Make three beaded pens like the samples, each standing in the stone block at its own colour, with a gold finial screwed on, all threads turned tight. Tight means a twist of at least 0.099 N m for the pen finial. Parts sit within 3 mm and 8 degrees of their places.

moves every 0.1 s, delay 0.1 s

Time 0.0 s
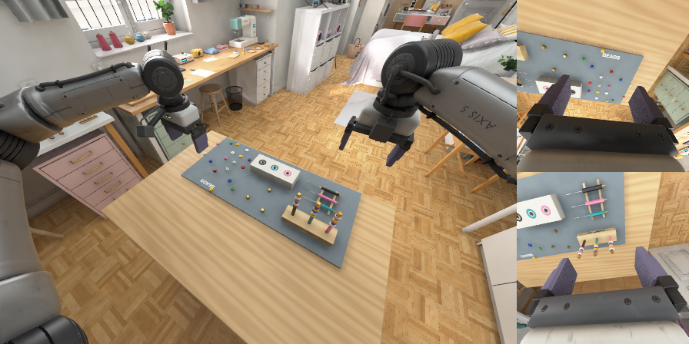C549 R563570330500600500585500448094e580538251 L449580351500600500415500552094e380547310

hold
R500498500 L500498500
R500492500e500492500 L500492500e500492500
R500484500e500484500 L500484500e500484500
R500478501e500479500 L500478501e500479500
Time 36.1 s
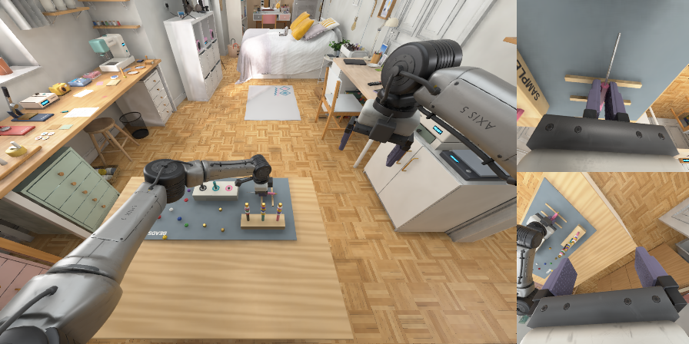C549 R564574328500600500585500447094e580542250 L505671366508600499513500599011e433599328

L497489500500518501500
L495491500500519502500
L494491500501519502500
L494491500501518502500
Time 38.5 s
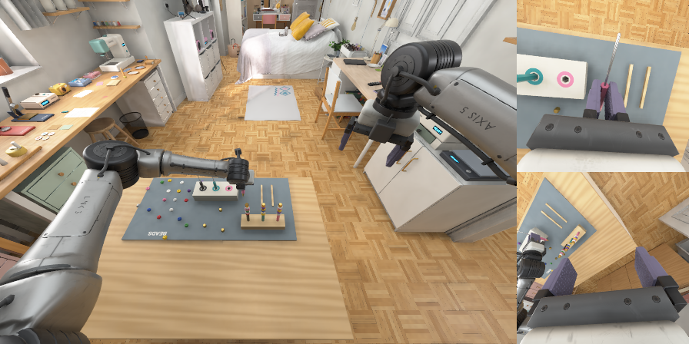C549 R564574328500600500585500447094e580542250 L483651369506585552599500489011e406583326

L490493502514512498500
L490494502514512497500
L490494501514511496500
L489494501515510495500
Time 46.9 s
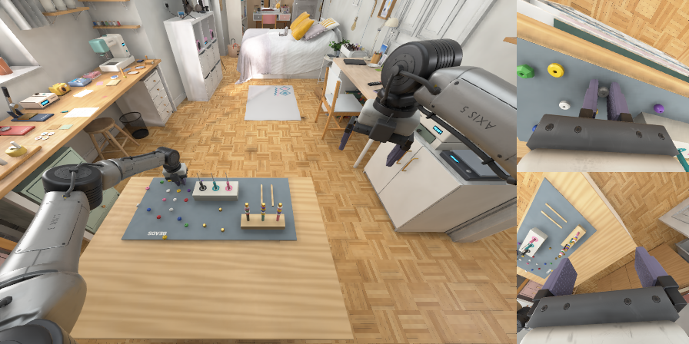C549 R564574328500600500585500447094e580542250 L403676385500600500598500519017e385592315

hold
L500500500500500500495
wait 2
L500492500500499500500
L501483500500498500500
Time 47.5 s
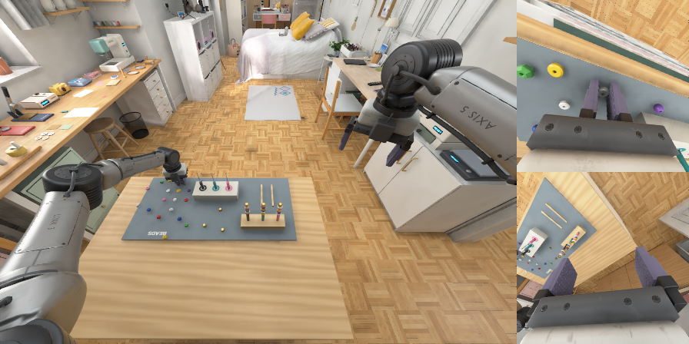C549 R564574328500600500585500447094e580542250 L403676385500600500598500519017e384591315

L503471500500496500500
L507461498500494500500
L513455496500493500500e489478496
L520453495499493500500e492480496
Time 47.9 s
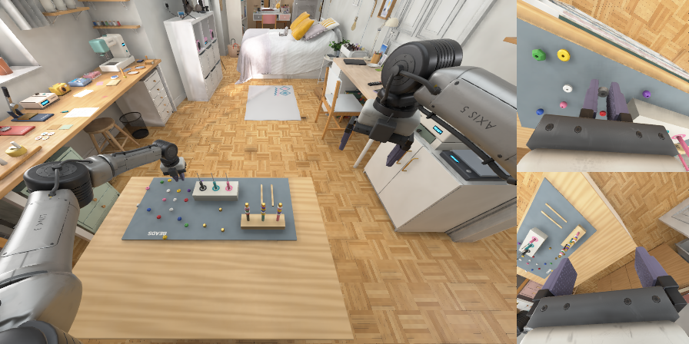C549 R564574328500600500585500447094e580542250 L405662385500600501597500526017e379584313

L528456493499493500500
L535461491500492500500
L540467489500492500500
L544472489499492500500
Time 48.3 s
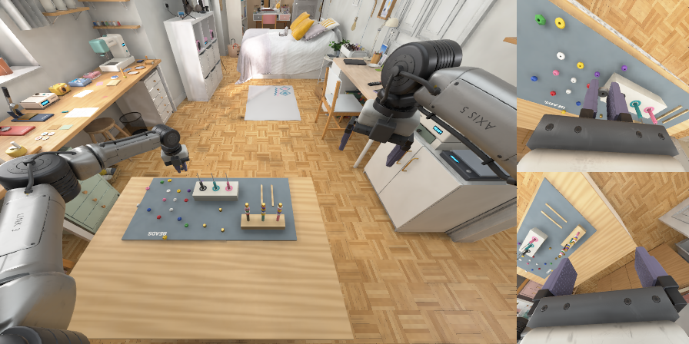C549 R564574328500600500585500447094e580542250 L418644381500600501593500537017e378579312

L547478488499492500500
L550483488500493500500
L551488487500493500500e519493513
L551492486499492499500
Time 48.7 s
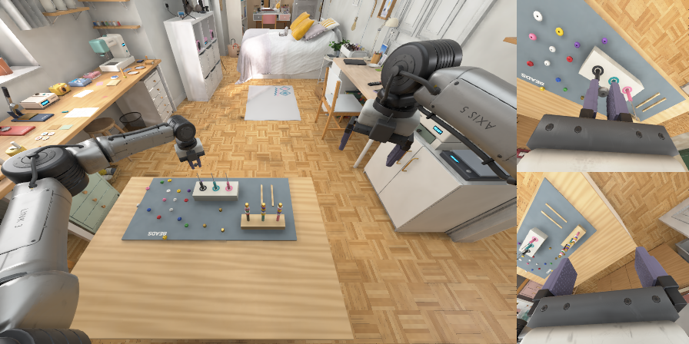C549 R564574328500600500585500447094e580542250 L439635376500600501588500547017e385577317

L551496487499492499500
L549500487500493500500
L540502490500494500500
L528504492500496500500
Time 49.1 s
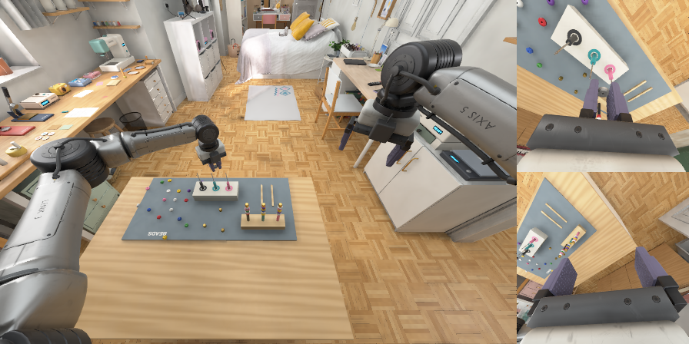C549 R564574328500600500585500447094e580542250 L461633370500600500582500557017e396577323

L513504496500498500500
L504503499
hold
hold
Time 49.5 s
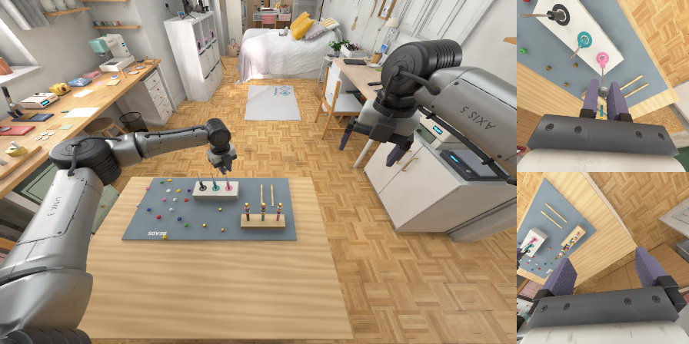C549 R563574328500600500585500447094e580542250 L466635369500600500581500559017e398578324

hold
hold
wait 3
L499505500
L499509500
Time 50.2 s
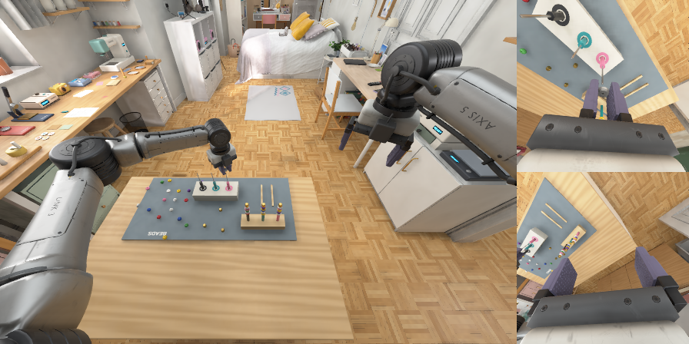C549 R564574328500600500585500447094e580542250 L466635369500600500581500559017e398578324

L499512500
L500515500
L500523500e503504501
L500530500
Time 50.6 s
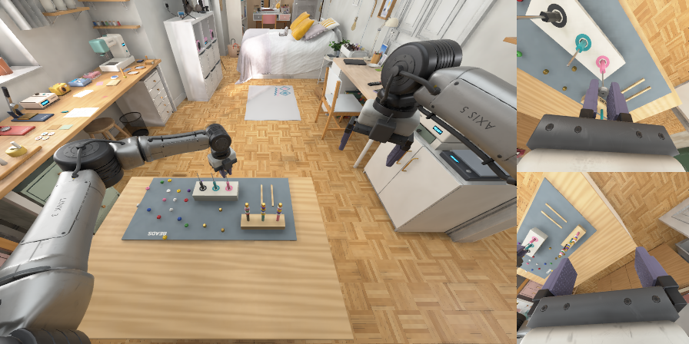C549 R564574328500600500585500447094e580542250 L465643369500600500581500559017e399580324

L500530500
L500526499500500500511
L500514499
L500504500
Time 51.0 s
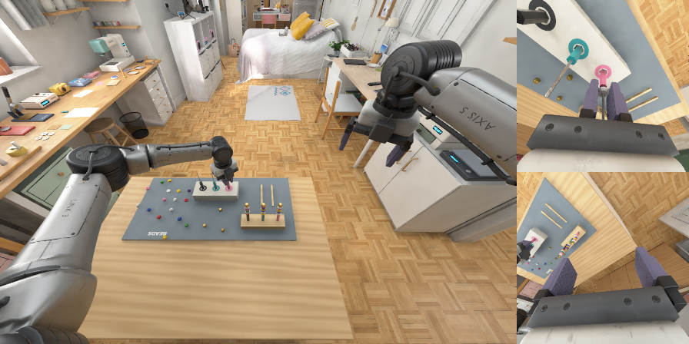C549 R564574328500600500585500447094e580542250 L465653369500600500581500559017e401584324

L500500501
hold
hold
hold
hold
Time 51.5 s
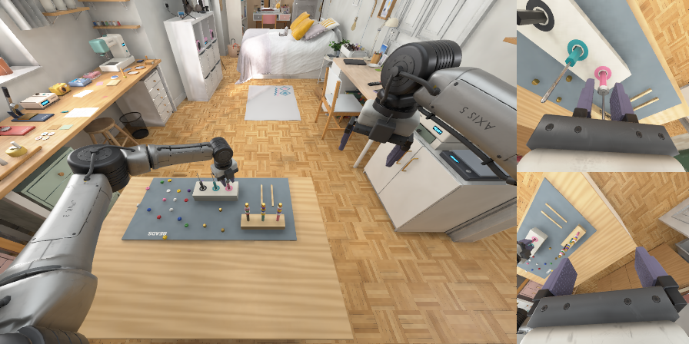C549 R564574328500600500585500447094e580542250 L465653369500600500581500559028e401584324

L500491500
L500480500
L499470500500499500500
L497464500500498500500
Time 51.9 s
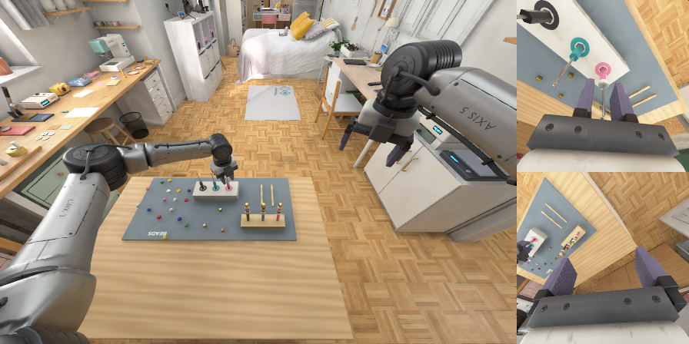C549 R564574328500600500585500447094e580542250 L465646369500600500580500560028e399581324

L486464501500495500500
L473468502500491500500
L460476503500488500500e470489486
L452484503499487500500e468493483
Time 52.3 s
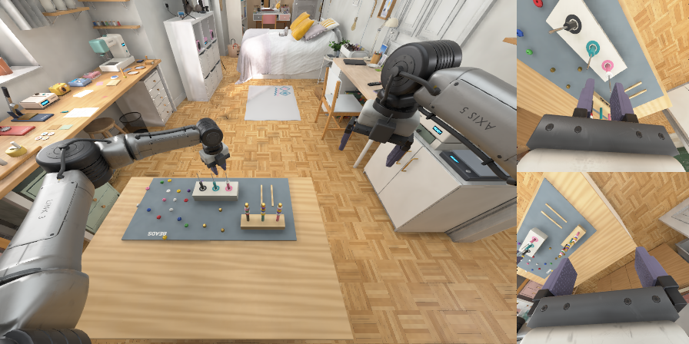C549 R563574328500600500585500447094e580542250 L454632370500600501572499569028e390576320

L449494503499487500500e467498481
L448504503500486500500e470502481
L450515503500486500500e473503481
L454525503500487500500
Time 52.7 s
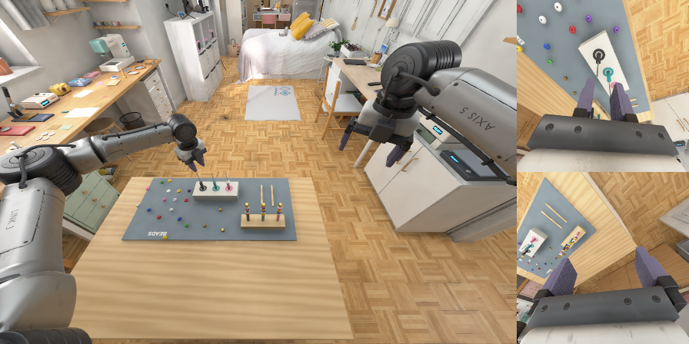C549 R564574328500600500585500447094e580542250 L432633371500600500557500582028e377577312

L462534503500487500500
L469542502500487500500
L477548502500487500500
L483550501500487501500
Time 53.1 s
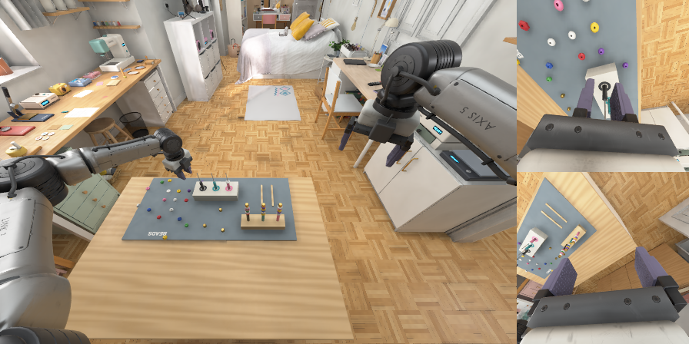C549 R564574328500600500585500447094e580542250 L418651372501600500539500592028e373581308

L491546501500488501500
L495541500501489500500
L498530500501492500500
L499519500500495500500e506503504
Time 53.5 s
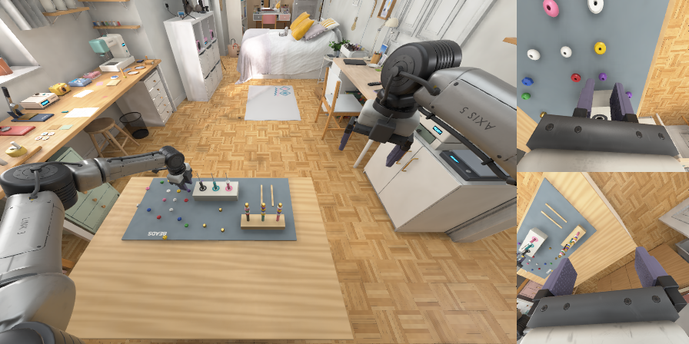C549 R564574328500600500585500447094e580542250 L415668372500600500524500597028e376586310

L500509501
hold
hold
hold
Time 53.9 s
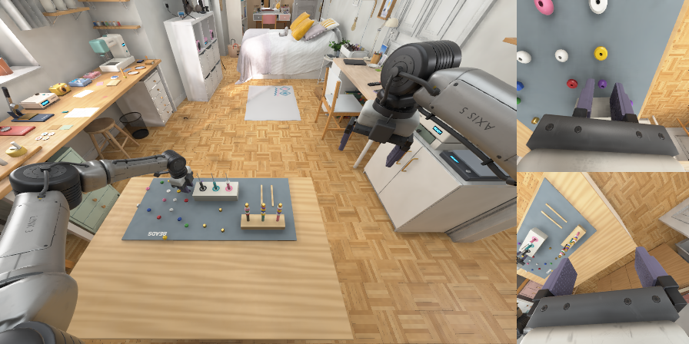C549 R564574328500600500585500447094e580542250 L415671372500600500522500598028e377586311

hold
hold
L500505500
L500511499
L501514499
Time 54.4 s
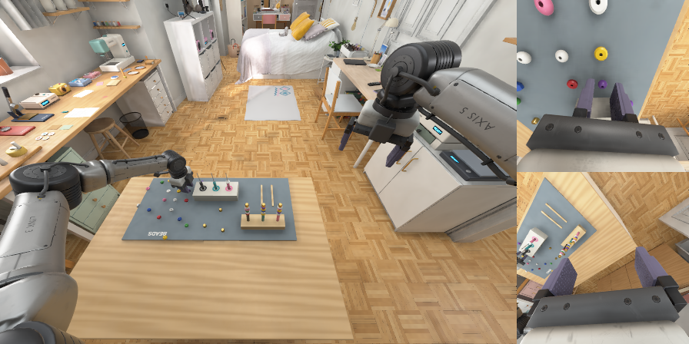C549 R564574328500600500585500447094e580542250 L415672372500600500522500597028e378587311

L501512499
L501507500
hold
L500500500
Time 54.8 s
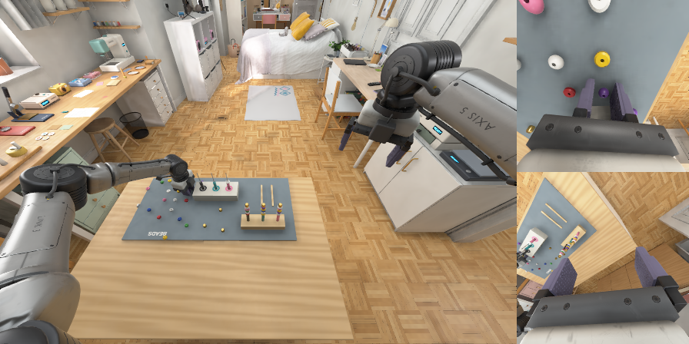C549 R564574328500600500585500447094e580542250 L415677372500600500522500597028e379588312

L500500500500500500484
hold
hold
hold
hold
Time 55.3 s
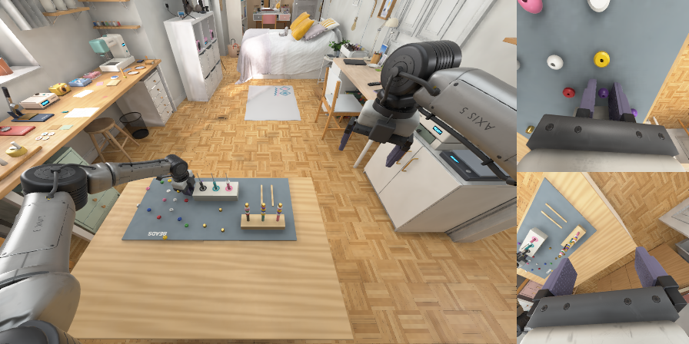C549 R564574328500600500585500447094e580542250 L415677372500600500522500597015e379588312

hold
hold
L500500500500500500496
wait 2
L500494500500499500500
L500487500500498500500
L501476500500496500500
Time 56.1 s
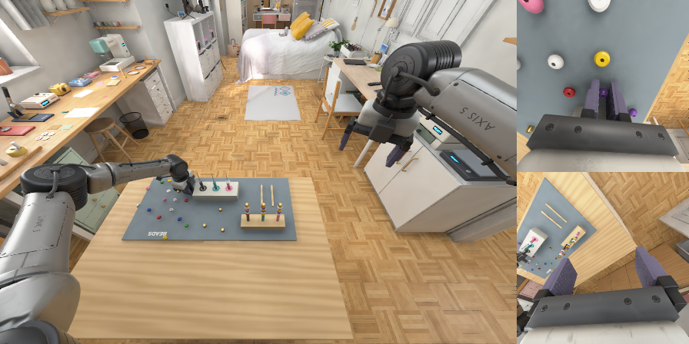C549 R564574328500600500585500447094e580542250 L415675372500600500521500598015e378587311

L502467500500495500500
L505457500500494500500
L508452499500493500500
L512450499500492500500
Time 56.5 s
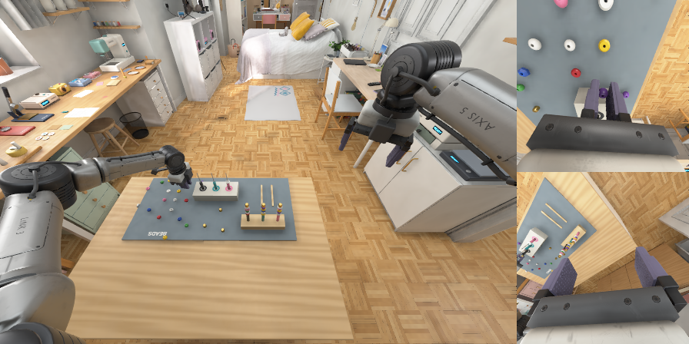C549 R564574328500600500585500447094e580542250 L417659372500600501513499599015e373582308

L517451499499492500500
L524455499499493500500e505488506
L532460499500493500500e510488509
L539467498500492500500
